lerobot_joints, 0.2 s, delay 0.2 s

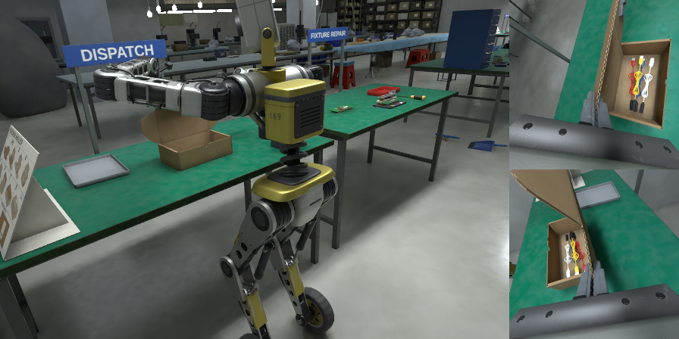R joints 83 41 -84 62 132 -69 -73, 580 -164 187, 9 76 -64, 99 -11 0, 2. L joints 104 44 -95 95 95 -53 -45, 563 104 275, 46 -47 -75, -85 0 -52, 2. Torso joints 382. Base. Camera -732 777 552, 68 -61 -40, -68 -73 -4
{"right_j1.pos": 82.9, "right_j2.pos": 41.5, "right_j3.pos": -83.7, "right_j4.pos": 62.1, "right_j5.pos": 131.6, "right_j6.pos": -68.8, "right_j7.pos": -72.9, "right_grip.pos": 2, "left_j1.pos": 103.7, "left_j2.pos": 43.8, "left_j3.pos": -94.7, "left_j4.pos": 95.1, "left_j5.pos": 95.4, "left_j6.pos": -53.0, "left_j7.pos": -45.3, "left_grip.pos": 2, "t1.pos": 382.2, "forward.pos": 0.0, "left.pos": 0.0, "turn_left.pos": 0.0}

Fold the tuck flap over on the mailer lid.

{"right_j1.pos": 83.0, "right_j2.pos": 41.3, "right_j3.pos": -83.8, "right_j4.pos": 61.9, "right_j5.pos": 131.8, "right_j6.pos": -69.1, "right_j7.pos": -72.5, "right_grip.pos": 0, "left_j1.pos": 98.8, "left_j2.pos": 52.8, "left_j3.pos": -100.2, "left_j4.pos": 115.7, "left_j5.pos": 45.0, "left_j6.pos": -36.8, "left_j7.pos": -16.6, "left_grip.pos": 0, "t1.pos": 381.9, "forward.pos": 0.0, "left.pos": 0.0, "turn_left.pos": 0.0}
